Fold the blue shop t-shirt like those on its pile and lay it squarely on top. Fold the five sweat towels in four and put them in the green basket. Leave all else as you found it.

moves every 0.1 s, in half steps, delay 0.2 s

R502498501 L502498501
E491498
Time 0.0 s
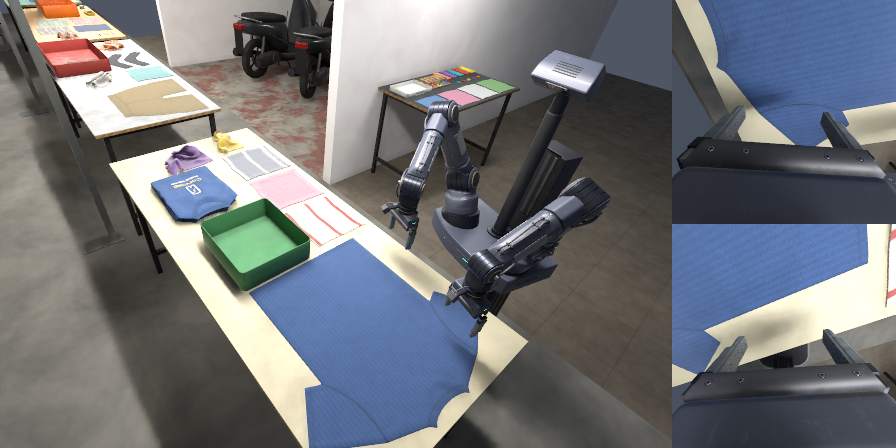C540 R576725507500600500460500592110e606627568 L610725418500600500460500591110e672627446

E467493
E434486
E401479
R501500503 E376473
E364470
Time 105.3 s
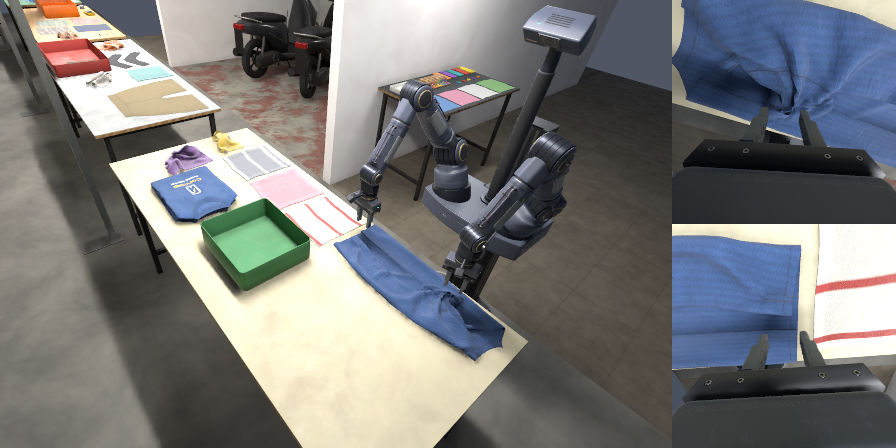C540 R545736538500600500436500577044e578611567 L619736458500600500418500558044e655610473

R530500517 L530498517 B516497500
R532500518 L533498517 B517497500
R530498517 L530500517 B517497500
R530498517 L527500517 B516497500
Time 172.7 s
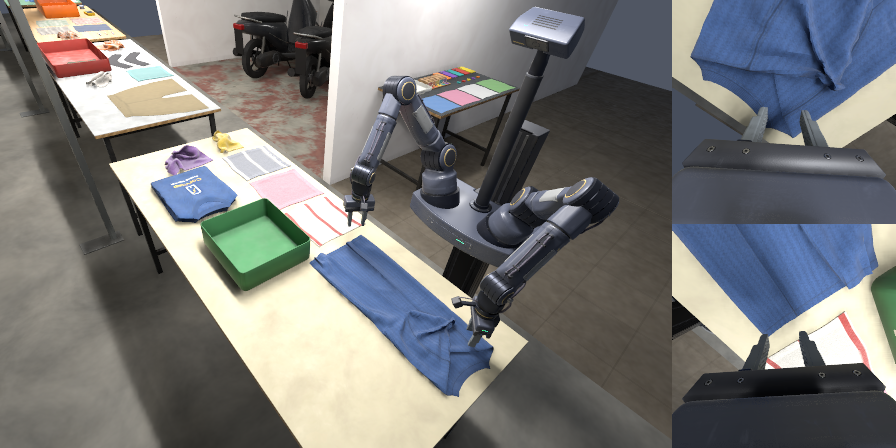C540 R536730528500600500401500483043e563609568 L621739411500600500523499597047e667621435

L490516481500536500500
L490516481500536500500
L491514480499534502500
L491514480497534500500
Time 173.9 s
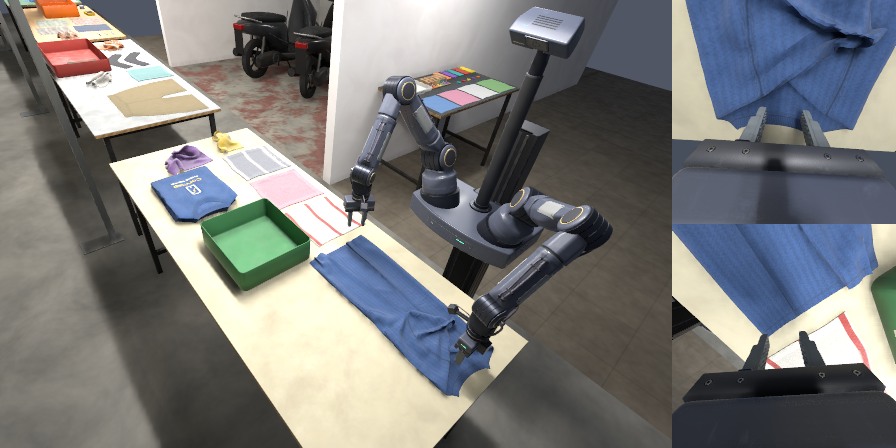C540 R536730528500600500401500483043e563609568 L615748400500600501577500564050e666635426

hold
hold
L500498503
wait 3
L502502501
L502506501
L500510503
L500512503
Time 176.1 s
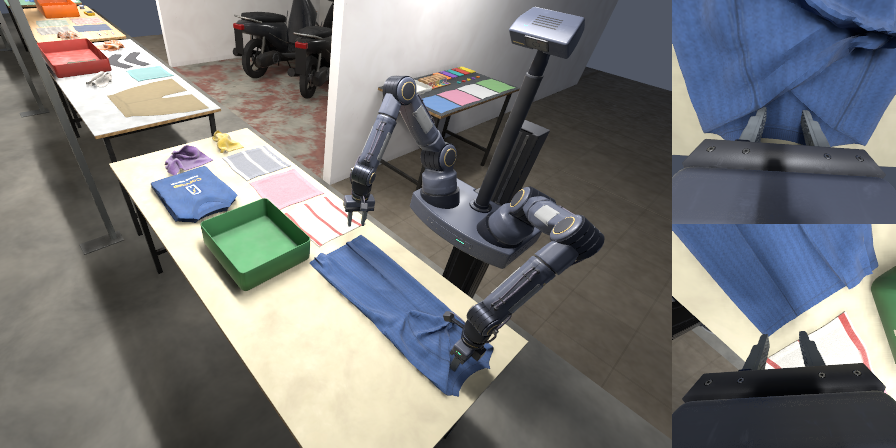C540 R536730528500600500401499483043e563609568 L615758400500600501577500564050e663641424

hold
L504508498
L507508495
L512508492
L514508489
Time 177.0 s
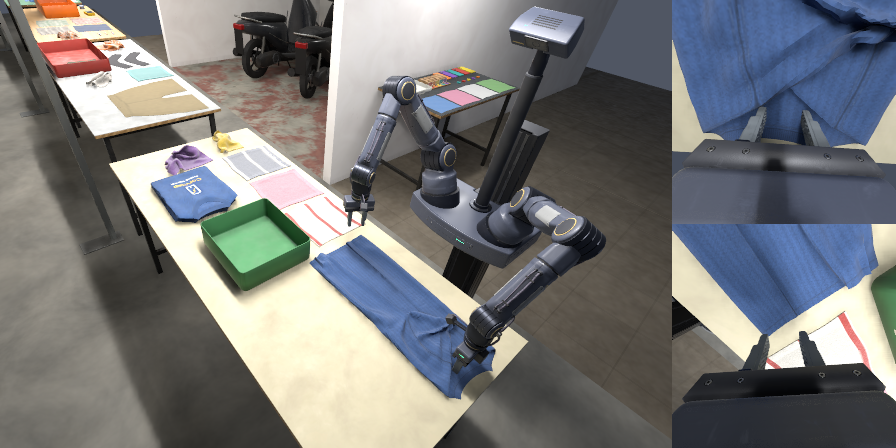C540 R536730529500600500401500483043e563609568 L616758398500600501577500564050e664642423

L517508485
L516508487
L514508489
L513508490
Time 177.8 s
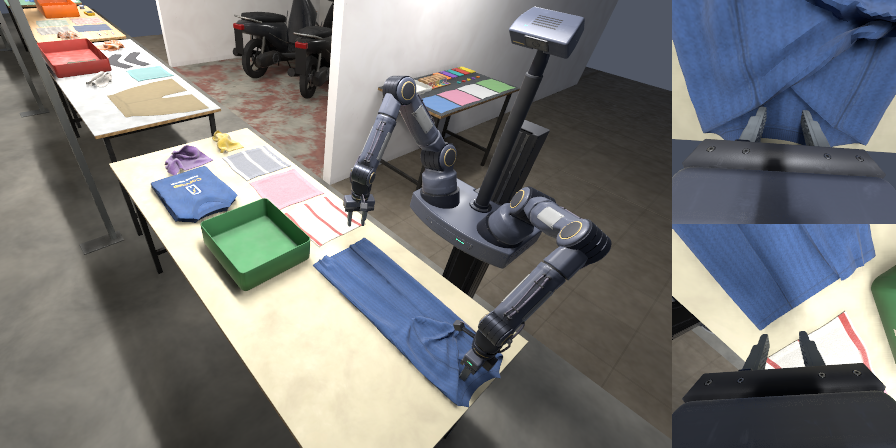C540 R536730529500600500401500483043e563609568 L620758393500600501577500564050e667643422

L510508498
L512506494
L513506490
L514506489
L516506487
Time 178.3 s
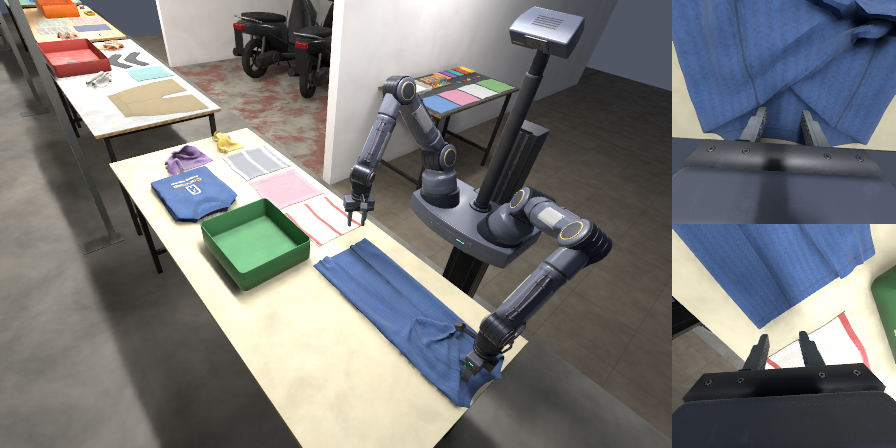C540 R536730529500600500401500483043e563609568 L621758392500600501577500564050e668643422

L517506485
L517506485
L517506485
L517506485
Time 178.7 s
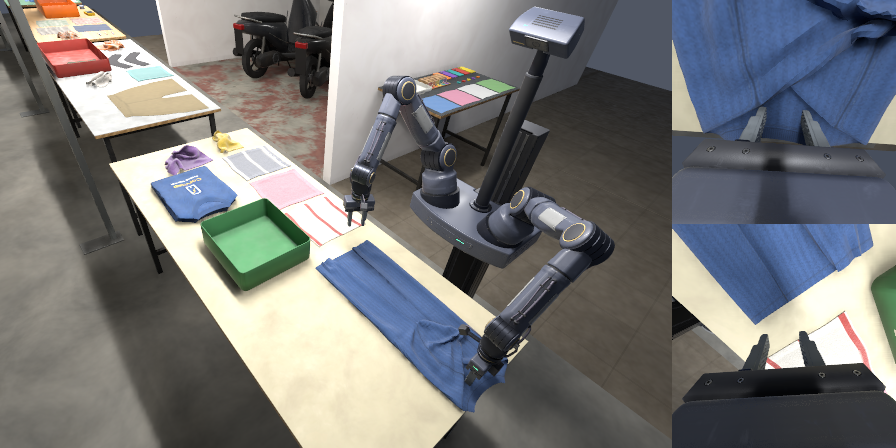C540 R536730529500600500401500483043e563609568 L624758389500600501577500564050e669644421

L517506485
L517506485
L517506485
L516506487
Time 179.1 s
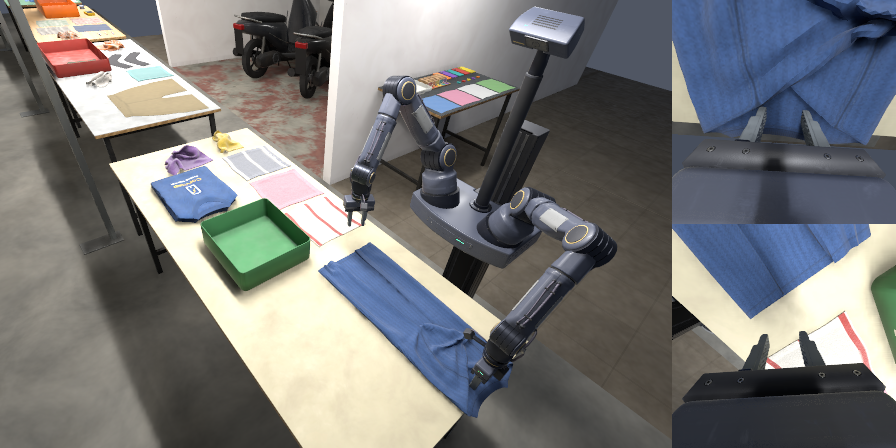C540 R536730529500600500401500483043e563609568 L626758386500600501577500564050e671645421

L514506489
L512506492
L511506493
L508506496
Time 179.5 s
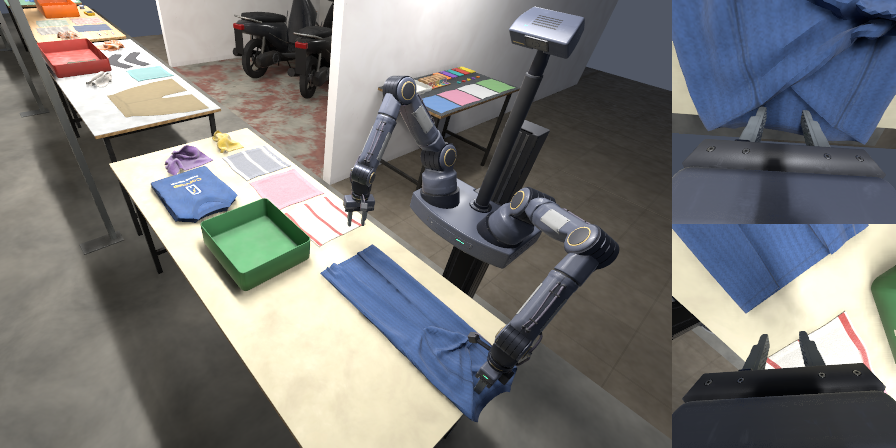C540 R536730529500600500401500483043e563609568 L629758383500600501577500564050e673646420

hold
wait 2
L503496500
L502484501
L500472503
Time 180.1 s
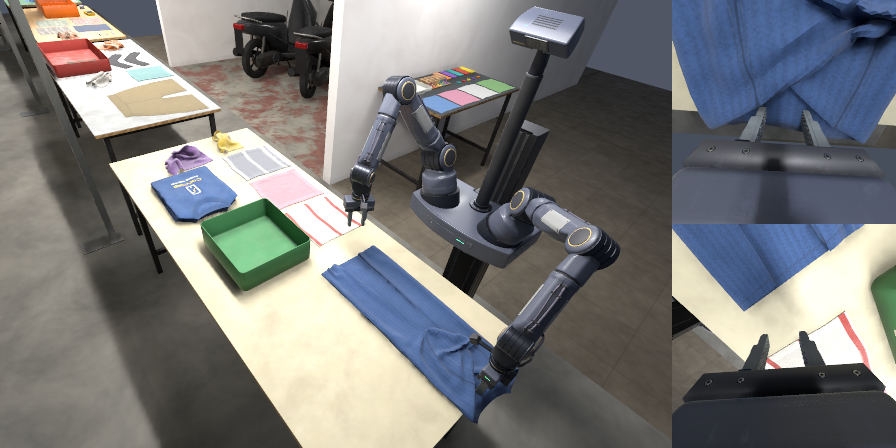C540 R536730529500600500401500483043e563609568 L629758382500600501577500564050e673646420

L499462504
L499456504e511476509
L499458504e511478509
L499460504e508478509
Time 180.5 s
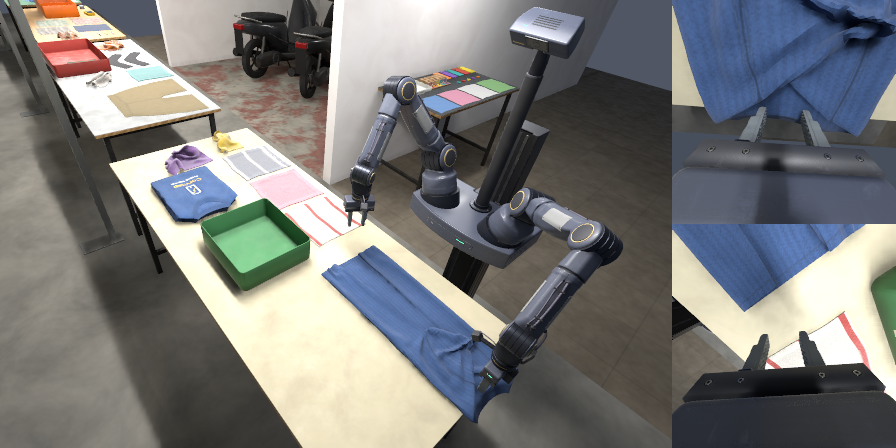C540 R536730528500600500401500483043e563609568 L630753382500600500577500564050e674642421

L499462504
L499466504
L500474503
L500484503
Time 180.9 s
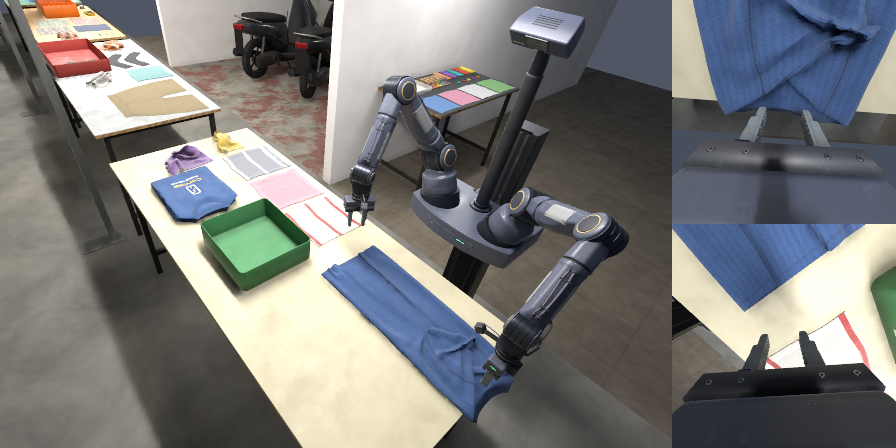C540 R536730528500600500401500483043e563609568 L629745383500600500577500564050e676637423

hold
L500498503
hold
hold
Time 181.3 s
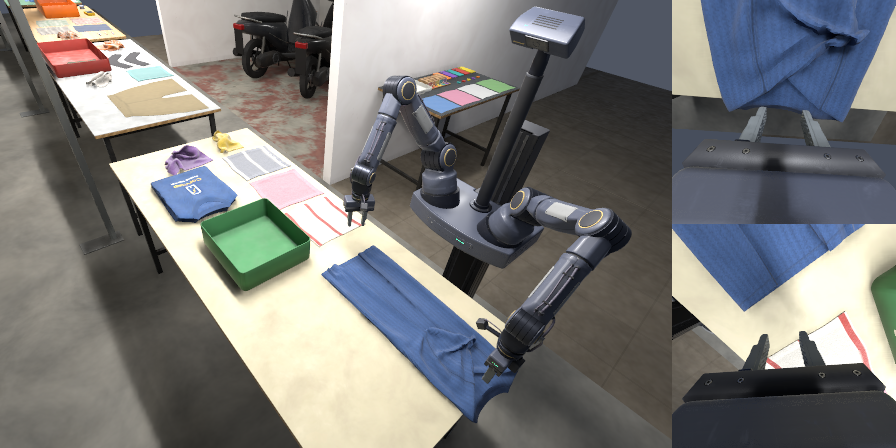C540 R536730528500600500401500483043e563609568 L629741383500600500577500564050e677635424

R500500500
B500500499
R500498497 B499501497
R499498494500498500500 B499501496
R499498492 L502498501 B499501494
R499500492500496500500 B499501493
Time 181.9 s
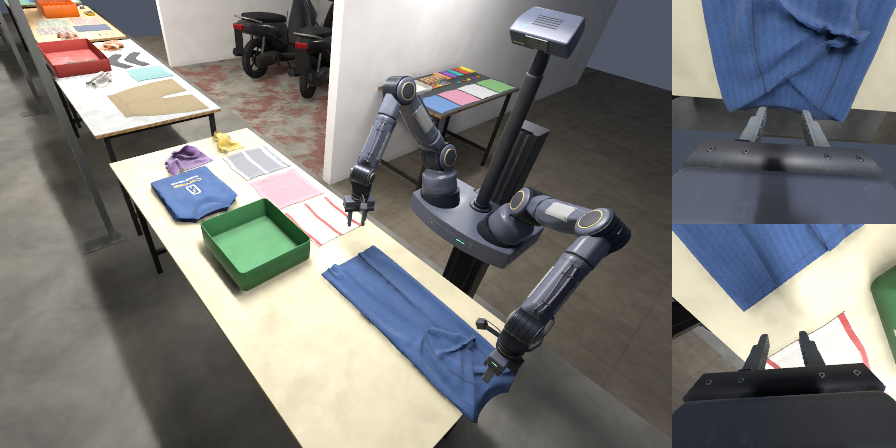C540 R536730528500600500401500484043e563609568 L629741383500600500577500564050e676635424

R497500490 B498502492
R498500486500496500500 B498503491
R498498483500496500500 B497503489
R497500480500494500500 B497503488
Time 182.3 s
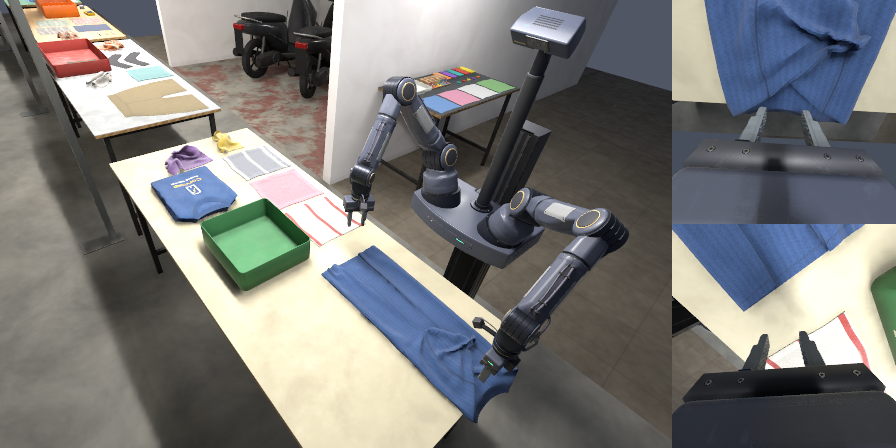C540 R536730528500600500401500483043e563609569 L626741384500600500578500562050e675635424

R497500480498494499500 B497503487
R495498479500494500500 B497503486
R495498476500494500500 B497503485
R496498475500494500500 B497503484
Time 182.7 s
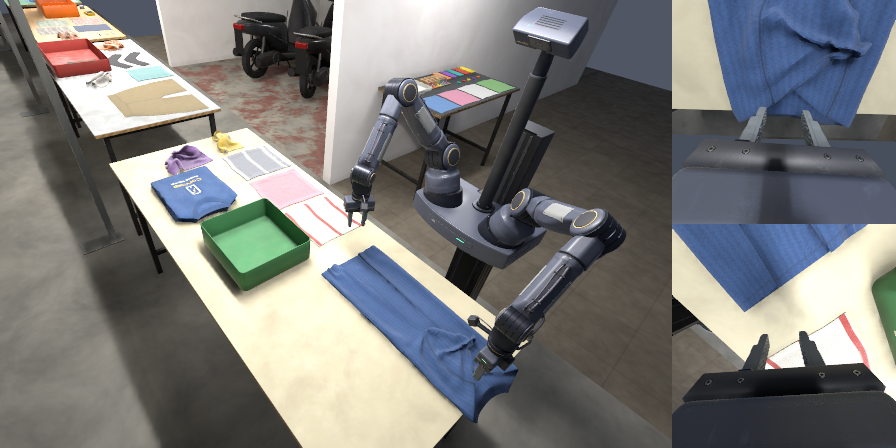C540 R536730528500600500401500483043e565611570 L622741385500600500580500559050e672635423

R495500472500494500500 B497504482
R495500472499492502500 B496504481
R495500471499492502500 B496504481
R494498468500492500500 B496505480
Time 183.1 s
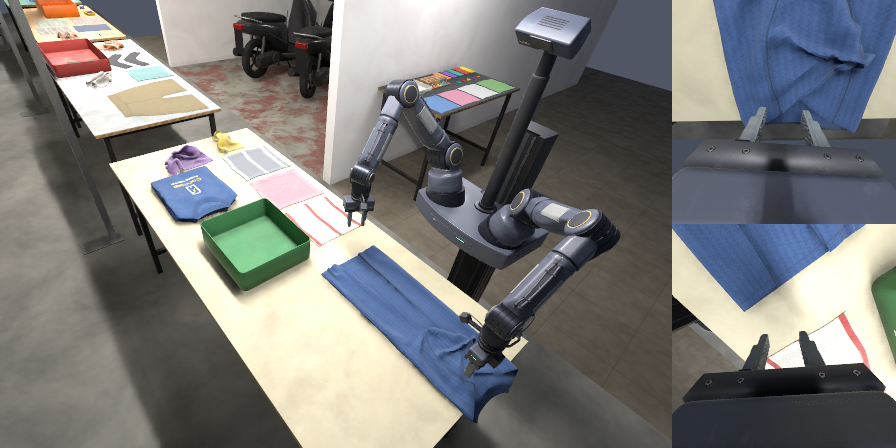C540 R536730528500600500401500483043e566613571 L616741387500600500583500555050e668635422

R495498466500492500500 B495505479
R494498464500492500500 B495505478
R494498467498492499500 B495505478
R492500464498490499500 B495505477
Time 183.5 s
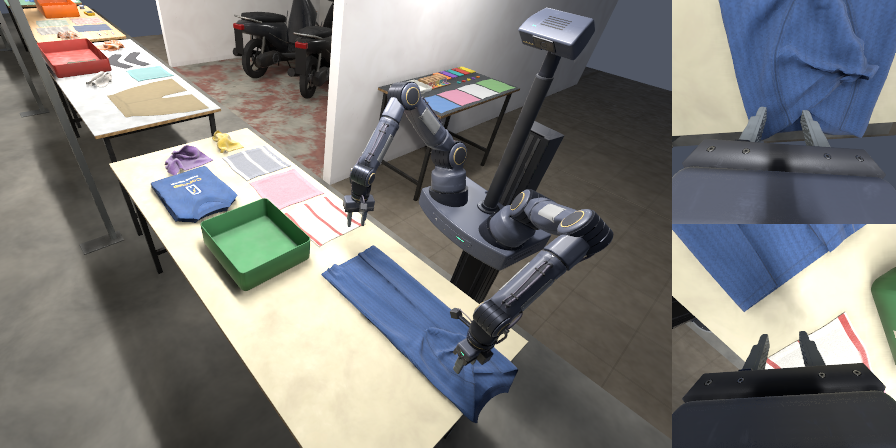C540 R536730528500600500401500483043e569615572 L609741389500600500586500550050e663635422

R493500462500490500500 B495505476
R495498462499490502500 B495506476
R494498462499490502500 B495506476
R494498460500490500500 B495506475
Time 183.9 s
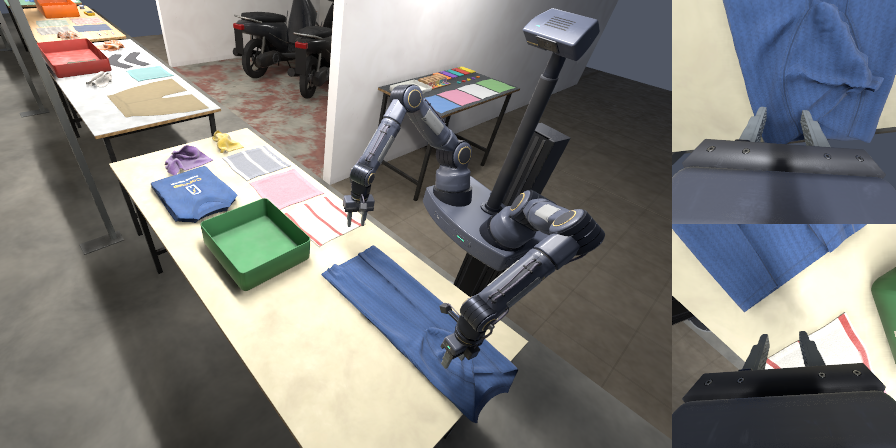C540 R536730528500600500401500483043e572618573 L602741393500600500590500544050e658635422

R493500460500490500500 B495506475
R492500462500490500500 B495506475
R492498460500490500500 B495505474
R494498459499490502500 B495505474
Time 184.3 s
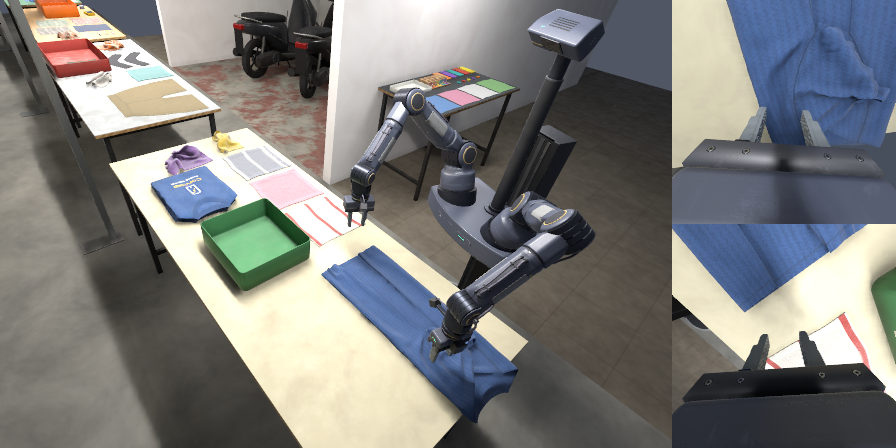C540 R536730528500600500401500483043e575621574 L594741396500600500593500538050e652635421

R493500459499490502500 B494506474
R494498460500490500500 B494506475
R494498458498490499500 B495506476
R493500460498490499500 B495506476
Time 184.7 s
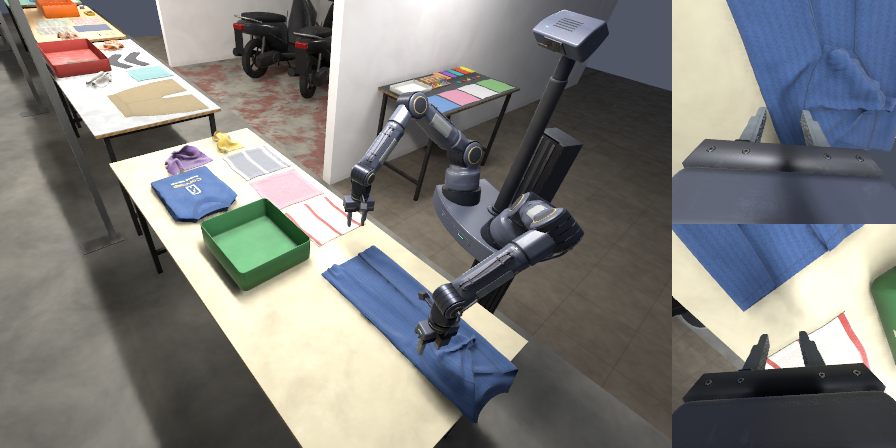C540 R536730528500600500401500483043e579624574 L585741402500600500595500530050e645635422

R491500463500490500500 B495506475
R495498462500490500500 B495505475
R494498462500490502500 B495505476
R493500464500490500500 B495505477
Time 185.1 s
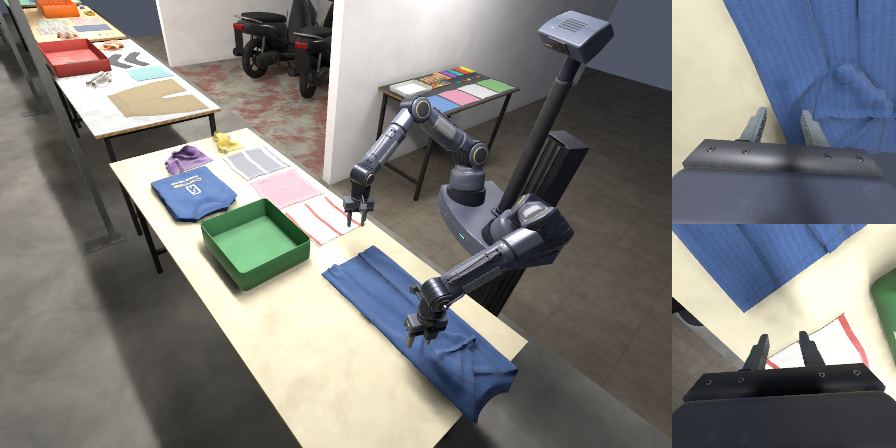C540 R536730528500600500401500483043e582628574 L578741407500600500597500524050e639635423

R494498466500492500500 B495505478
R496498467500492500500 B495505478
R495498467500492502500 B496505478
R495498467498492502500 B496505479
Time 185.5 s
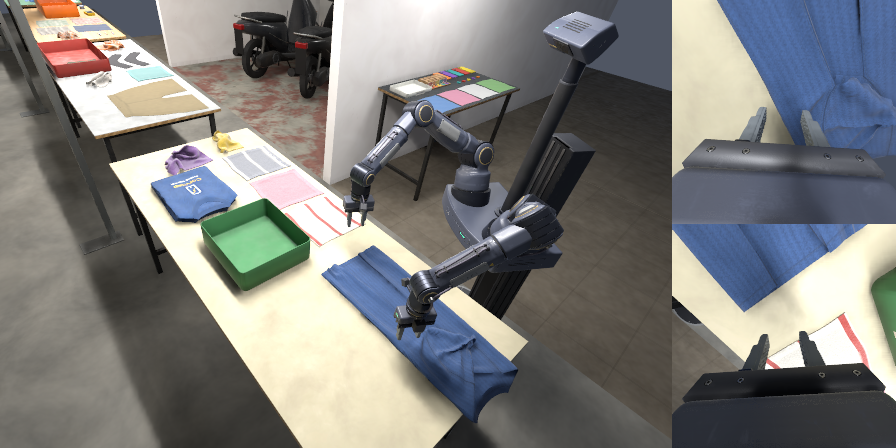C540 R536730528500600500401500483043e586632574 L572741412500600500599500517050e634635424

R496500469498492500500 B496504481
R495500473500492500500 B496504481
R496498474500492500500 B496504482
R496498476500494500500 B496504483
